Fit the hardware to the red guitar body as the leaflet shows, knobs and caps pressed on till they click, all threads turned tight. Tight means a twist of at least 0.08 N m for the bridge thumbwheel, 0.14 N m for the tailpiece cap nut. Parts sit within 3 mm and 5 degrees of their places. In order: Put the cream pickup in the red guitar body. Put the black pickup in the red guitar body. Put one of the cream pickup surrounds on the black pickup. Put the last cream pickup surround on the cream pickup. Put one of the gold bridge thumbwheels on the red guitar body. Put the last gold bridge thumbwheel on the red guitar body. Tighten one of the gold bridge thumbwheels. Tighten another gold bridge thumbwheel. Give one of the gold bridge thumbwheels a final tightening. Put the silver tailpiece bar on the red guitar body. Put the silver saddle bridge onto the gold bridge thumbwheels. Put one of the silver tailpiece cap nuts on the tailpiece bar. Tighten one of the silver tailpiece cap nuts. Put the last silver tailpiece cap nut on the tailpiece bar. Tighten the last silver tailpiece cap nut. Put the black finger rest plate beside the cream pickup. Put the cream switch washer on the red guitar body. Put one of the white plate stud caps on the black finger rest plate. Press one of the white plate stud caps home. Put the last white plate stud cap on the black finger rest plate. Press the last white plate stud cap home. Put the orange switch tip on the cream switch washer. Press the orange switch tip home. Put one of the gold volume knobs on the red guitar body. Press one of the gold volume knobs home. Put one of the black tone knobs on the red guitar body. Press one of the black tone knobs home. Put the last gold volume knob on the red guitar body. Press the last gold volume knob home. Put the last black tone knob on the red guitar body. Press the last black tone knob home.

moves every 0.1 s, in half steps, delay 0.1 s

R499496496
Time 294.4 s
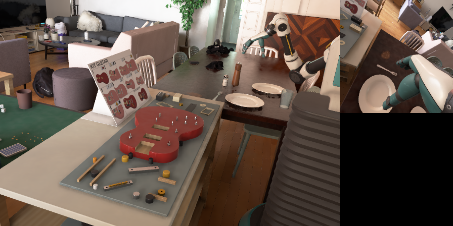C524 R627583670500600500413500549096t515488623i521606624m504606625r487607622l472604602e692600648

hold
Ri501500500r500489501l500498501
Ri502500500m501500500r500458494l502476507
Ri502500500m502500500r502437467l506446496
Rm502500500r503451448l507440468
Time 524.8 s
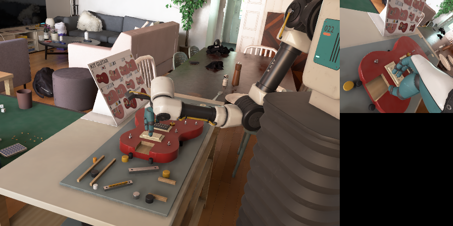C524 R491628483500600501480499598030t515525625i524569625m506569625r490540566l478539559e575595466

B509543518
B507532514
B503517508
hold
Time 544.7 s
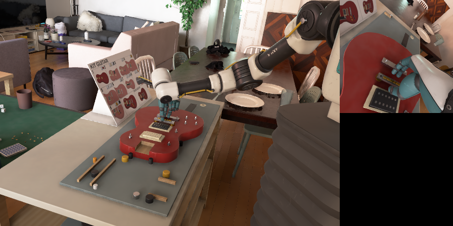C524 R505633535500600500538500593031t514523625i524569626m507569625r490541559l478541554e576570501

R493466432500458500500t500501500r500500504
R489478407500442500500r500500502l500500502
R485488395500434500500r500500502
R485496391500430500500
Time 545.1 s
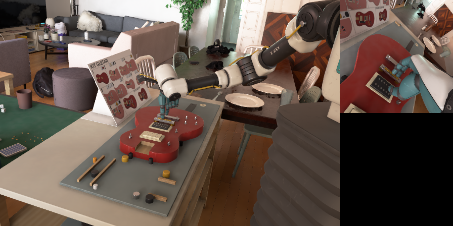C524 R503627524500600500513500599030t515524624i523570626m507569625r490540565l479539559e581568505

R482498389500428500500
R484498389500428500500
R484498389500428500500
R484498389500428500500
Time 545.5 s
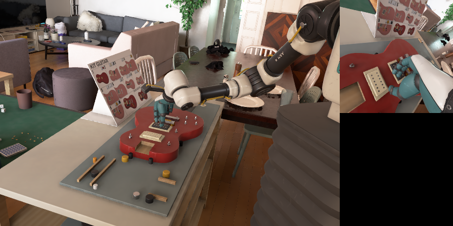C524 R500627502500600500466500594030t515524624i523570626m507569625r490540566l478539559e588577499

R484498389500428500500
R484498389500430500500
R484500389498430500500
R483498391498430500500
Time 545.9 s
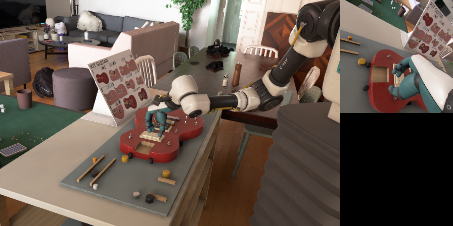C524 R497627481500600501425500566030t515524624i523570626m507569625r490540566l478539559e592586488

R483498391500428500500
R485498391500428500500
R484498389498428500500
R484498389498428500500
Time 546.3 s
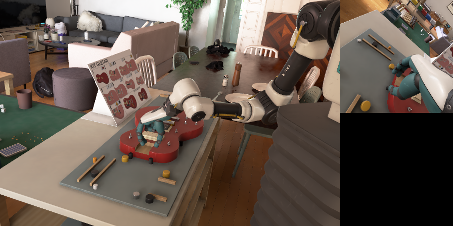C524 R493627459500600501403500524030t515524624i523570626m507569625r490540566l478539559e593592476

R484500389500428500500
R484504389500428500500
R485510393498430500500
R487526407498438498500
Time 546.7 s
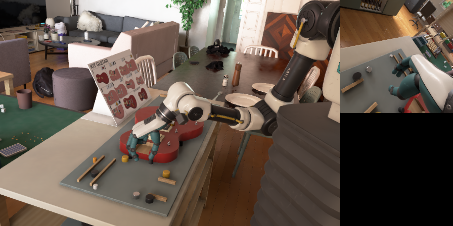C524 R490627438500600501403500475030t515524624i523570626m507569625r490540566l478539559e589596463

R492542426500452498500
R496546456500472500500
R499536478498486500500
R501520496
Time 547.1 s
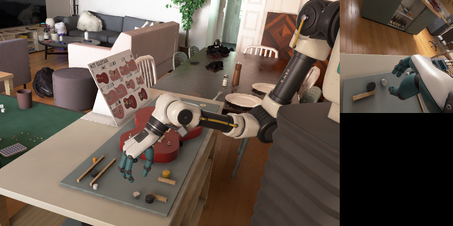C524 R487634423500600501417500444030t515524624i523570626m507569625r490540566l478539559e583597453

hold
hold
hold
R502498498
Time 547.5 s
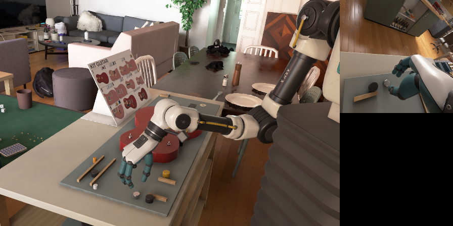C524 R487637422500600500418500443030t515524624i523570626m507569625r490540566l478539559e583597453

hold
hold
R500498498
hold
hold
R502498498
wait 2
R504508499
R506522501502500500500
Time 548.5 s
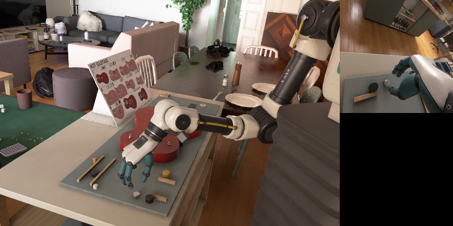C524 R487638422500600500418500443030t515524624i523570626m507569625r490540566l478539559e583597452

R506538501
R504548499
R502544498
R502530498
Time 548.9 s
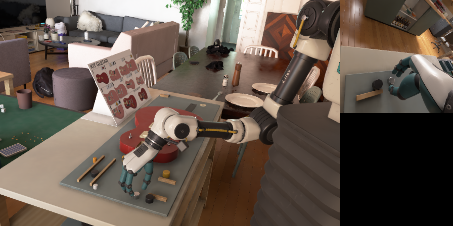C524 R488646423500600500418501443030t515524624i523569626m507569625r490540566l478539559e584597452

R502514500500500502500
R502504500
hold
hold
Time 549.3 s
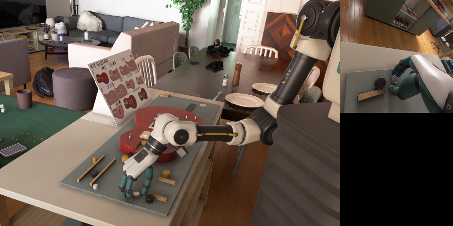C524 R488649423500600501418500443030t515524624i523569626m507569625r490540566l478539559e585597451

hold
hold
R500496498
hold
R500496498
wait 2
Rt500505500i500494500m500495500
hold
Rt500505500i500494500m500494500
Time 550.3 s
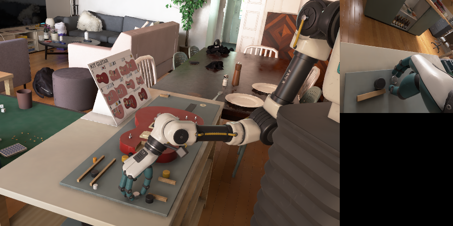C524 R488649423500600501418500443024t515527624i523566626m507566626r490540566l478539559e585597451

Rt500504500i500494500m500494500
Rt500504500i500494500m500494500
Rt500500499i500493500m500499500
Rt500505499i500497499m499498499
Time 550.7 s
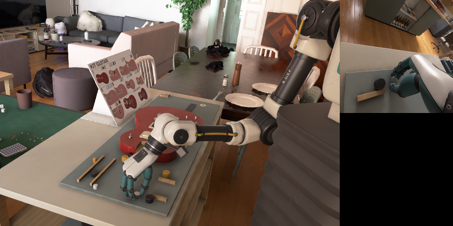C524 R488649423500600501418500443016t515530625i524560626m507561626r490540566l478539559e585597451

Rt501512496i499496497m499495497r500500498l501500498
Rt502519494i498494496m499492496r500500497
Ri498492497l501500497
R502490500r500500497
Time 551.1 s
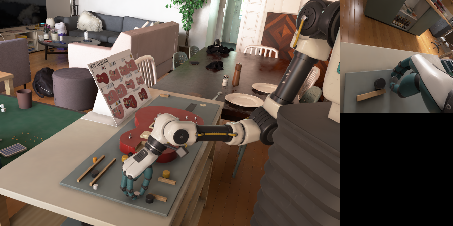C524 R488649423500600501418500443013t515532624i524560625m506560625r490540564l479539558e585597451

R502478500r500500497l500500498
R500458500500498500500r500500497l500500498
R500436500500496500500i499491497r500500497l500500498
R499420506500484500500
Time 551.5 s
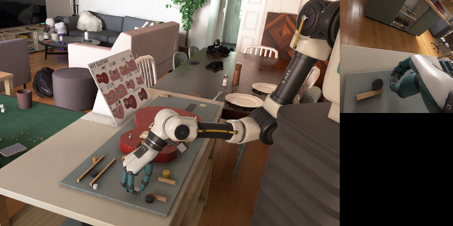C524 R488644423500600500418500442013t515532624i524560625m506560625r490540560l479539555e585597452

R499418518500468500500r500501497l500501498
R496432531500450500500
R495456539500438498500
R494478543500430498500i498491497r499501499l500501499
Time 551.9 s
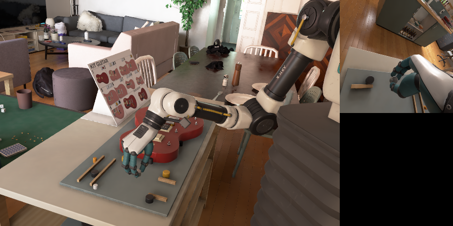C524 R487630427499600501435500424013t515532624i524560625m506560625r491541557l479540552e579594462

R494490545500428498500
R494492545500426500500
R494494543500428500500r500502499l500501499
R494494543500428498500
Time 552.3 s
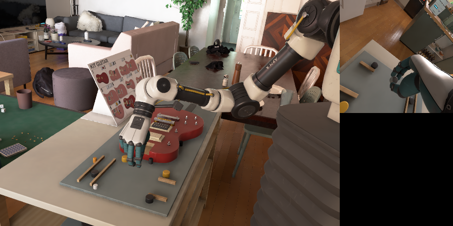C524 R486628436499600501479501402013t515532624i524560625m506560625r490542557l478541552e568586474

R494494545500428498500
R496494543500430498500
R497496539500436500500
R498496531500448500500
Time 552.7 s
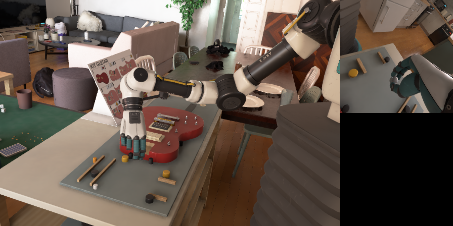C524 R485628445500600500526500403013t515532624i524560625m506560625r490543556l478542551e555580472

R499496522500462500500
R500494512502476500500
R503496504
hold
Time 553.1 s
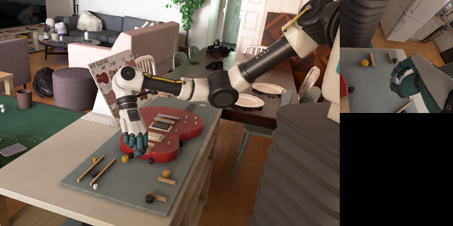C524 R484628449500600500548500412013t515532624i524560625m506560625r490543556l478542551e548576467

hold
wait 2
R504496499
Rt501515495i498490496
hold
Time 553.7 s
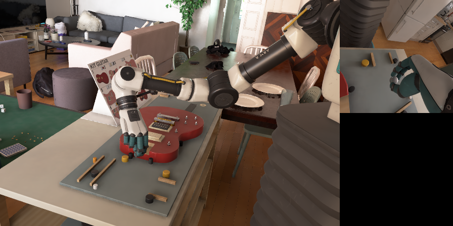C524 R484628449500600501548501412013t515532624i524560625m506560625r490543556l478542551e548576467

hold
B500499500
B498496499
B496490497
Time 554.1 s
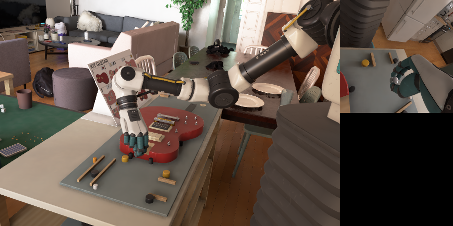C524 R484628450500600501548501412013t514532624i524559625m506560625r490543556l478542551e548576467

B495485496
B493480494
B491475493
B490471492
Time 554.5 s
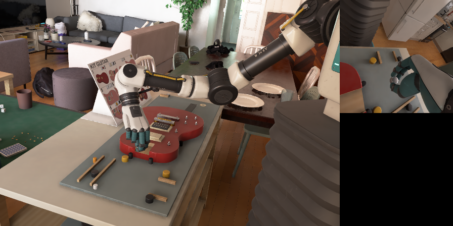C524 R485628459500600501547501412013t514532624i524559625m506560625r490543556l478542551e549576475

B488467491
B487464490
B486461489
B485459488
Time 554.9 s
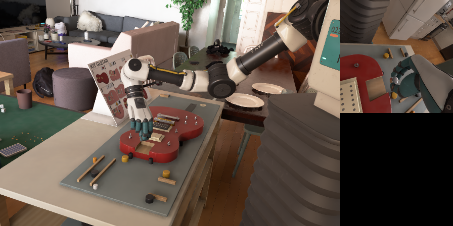C524 R487628478500600501545501410013t514532624i524559625m506560625r490543556l478542551e551576491

Rt503516495i498491497m501493497 B484458488
B484457487
B484457487
B484457488
